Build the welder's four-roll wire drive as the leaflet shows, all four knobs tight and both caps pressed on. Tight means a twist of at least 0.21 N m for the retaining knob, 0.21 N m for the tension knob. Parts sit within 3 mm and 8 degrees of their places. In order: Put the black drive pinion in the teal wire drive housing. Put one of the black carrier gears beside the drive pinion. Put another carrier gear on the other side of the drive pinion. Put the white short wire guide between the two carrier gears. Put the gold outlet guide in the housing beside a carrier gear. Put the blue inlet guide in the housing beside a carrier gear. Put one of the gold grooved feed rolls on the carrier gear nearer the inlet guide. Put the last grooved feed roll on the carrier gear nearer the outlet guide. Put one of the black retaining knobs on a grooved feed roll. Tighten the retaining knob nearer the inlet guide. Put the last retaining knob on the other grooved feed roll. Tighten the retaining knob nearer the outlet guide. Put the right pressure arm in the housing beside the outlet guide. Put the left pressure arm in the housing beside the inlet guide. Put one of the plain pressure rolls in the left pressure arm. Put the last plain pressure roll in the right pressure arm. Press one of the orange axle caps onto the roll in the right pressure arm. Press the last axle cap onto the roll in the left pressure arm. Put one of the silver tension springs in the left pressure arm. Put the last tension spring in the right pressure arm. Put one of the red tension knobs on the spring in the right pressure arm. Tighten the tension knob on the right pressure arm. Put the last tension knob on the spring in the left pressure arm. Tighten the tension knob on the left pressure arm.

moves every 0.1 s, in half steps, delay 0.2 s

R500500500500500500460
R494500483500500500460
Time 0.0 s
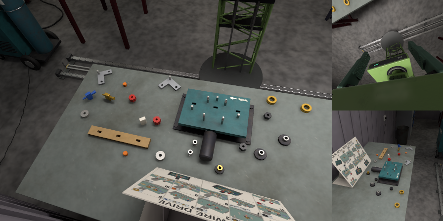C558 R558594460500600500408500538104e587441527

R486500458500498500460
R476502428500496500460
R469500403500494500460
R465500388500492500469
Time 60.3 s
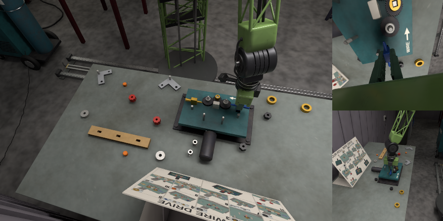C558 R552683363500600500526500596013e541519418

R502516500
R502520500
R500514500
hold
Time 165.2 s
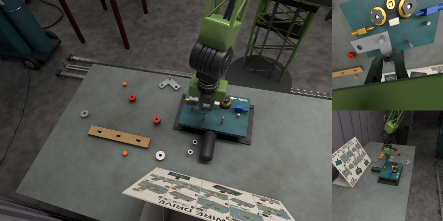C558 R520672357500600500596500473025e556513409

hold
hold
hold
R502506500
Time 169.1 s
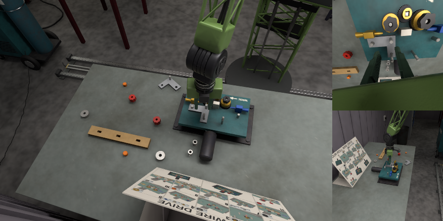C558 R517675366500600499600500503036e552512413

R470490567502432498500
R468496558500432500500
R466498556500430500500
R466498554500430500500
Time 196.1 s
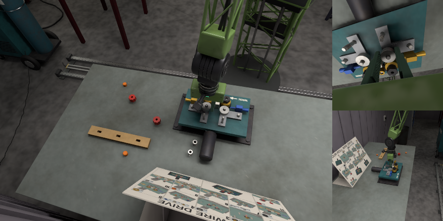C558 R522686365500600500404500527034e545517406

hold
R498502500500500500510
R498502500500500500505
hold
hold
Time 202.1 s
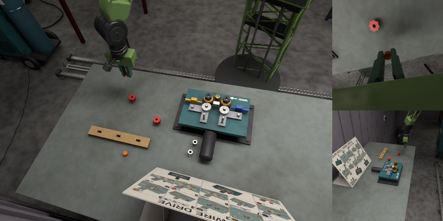C558 R447677405500600500404500527017e502518443

R603498446
R603500446
R603500444
R603500444
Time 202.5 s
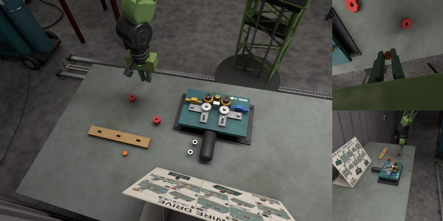C558 R470676393500600500404500527017e515513433

R603498446
R603500446
R601500445
R596502449
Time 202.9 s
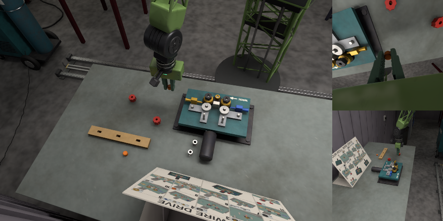C558 R493675381500600500404500527017e530510422

R589502454
R572504460
R557506470
R539508479
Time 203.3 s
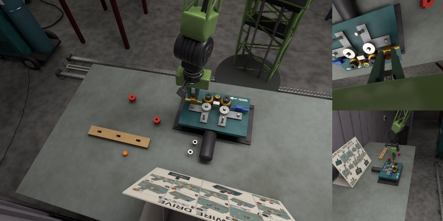C558 R514676370500600500404500527017e543510413

R524508487
hold
hold
R500500500
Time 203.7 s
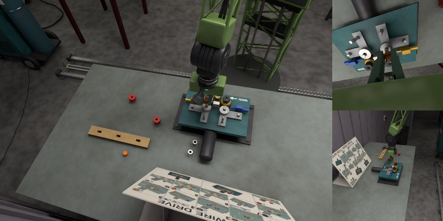C558 R522677366500600500404500527017e547511410

hold
hold
hold
R500510500
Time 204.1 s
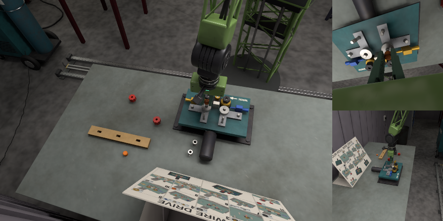C558 R522677366500600500404500527017e547511410

R500520500
R500520500
R500512500
R500510500
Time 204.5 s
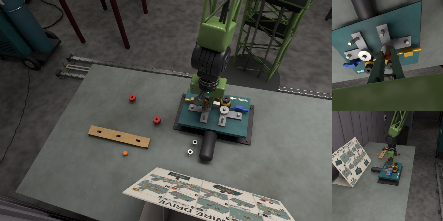C558 R522681366500600500404500527017e546513409

R500514500
R500518500
R500514500
R500516500
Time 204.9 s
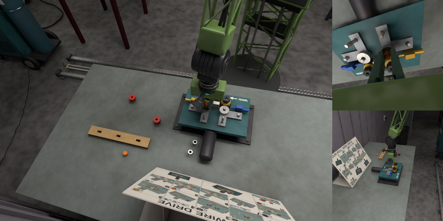C558 R522683366500600500404500527017e546515408

R500518500
R500520500
R500518500
R500510500
R500500500
R500494500
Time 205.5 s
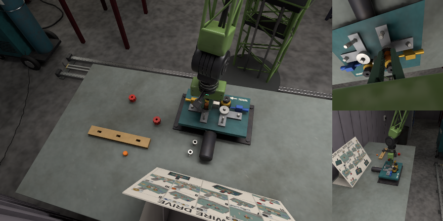C558 R522683366500600500404500527017e545515408

R500492500
R500492500
hold
hold
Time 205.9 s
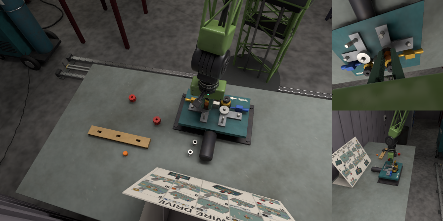C558 R522682365500600500404500527017e546514408

hold
R500504500
R500508500
R500506500
hold
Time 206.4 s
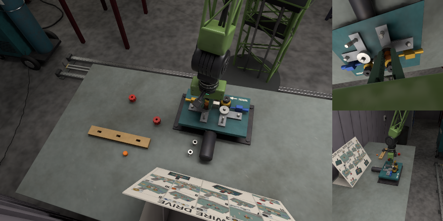C558 R522683365500600500404500527017e546515408

hold
R500502500500500500510
R500500500500500500507
hold
hold
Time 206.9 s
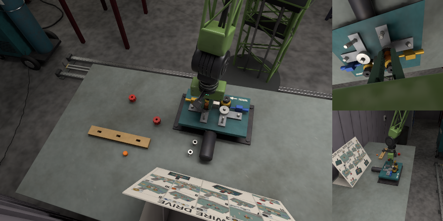C558 R522683366500600500404500527020e546515408

hold
hold
R500498500
R500496500
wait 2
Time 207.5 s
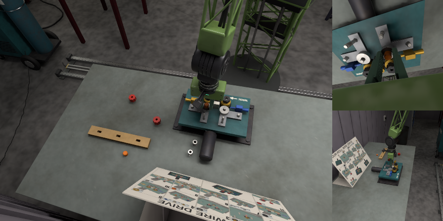C558 R522683365500600500404500527024e546515408

hold
R500488500500500500506
R494474497
R468460485
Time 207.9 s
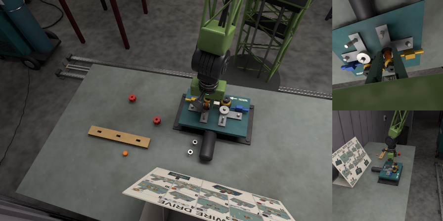C558 R522682365500600500404500527025e546514408

R436456469
R409468457
R394484451
R388496446
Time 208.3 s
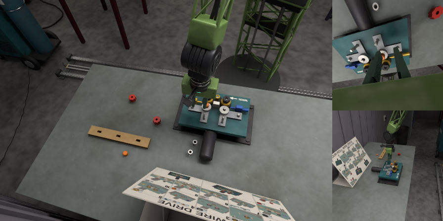C558 R509673359500600500404500527030e541513412

R388500446
R390500446
R388502448
R388502446
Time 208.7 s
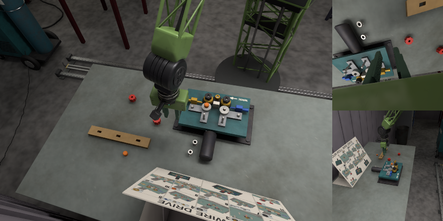C558 R484672347501600500404501527030e529524411

R388504446
R390514446
R394528451
R409554457
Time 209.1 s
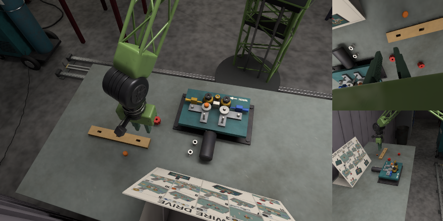C558 R459673336501600500404501527030e517542408

R430572464
R457576478
R479568489
R493550495
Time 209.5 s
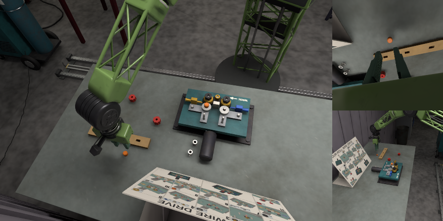C558 R443687328501600501404501527030e508566404

R498534498
R500516500
hold
hold
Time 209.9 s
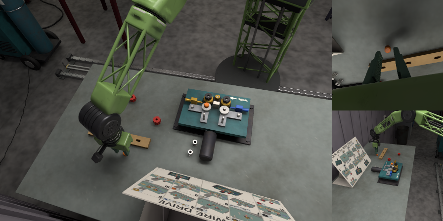C558 R442695328500600500404500527030e507573403

hold
R502514500
R502528500
R502534500
R502530500
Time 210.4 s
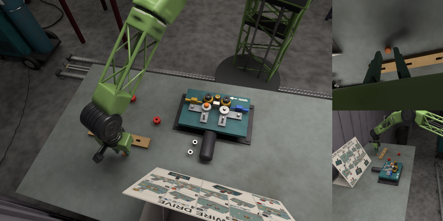C558 R443698328500600500404500527030e506574403

R500522500
R498514500
R500506500
hold
